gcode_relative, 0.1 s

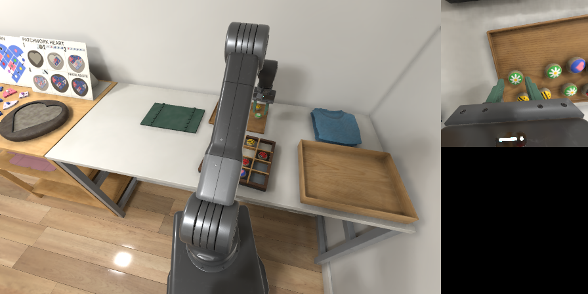R 654 -284 874, 0 1 -100, 41 91 1, 45. Base. Camera -91 -9 1513, 63 -6 -77, -10 -100 0

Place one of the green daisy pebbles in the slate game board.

G91 G1 X2.1 Y-0.1 Z-10.1
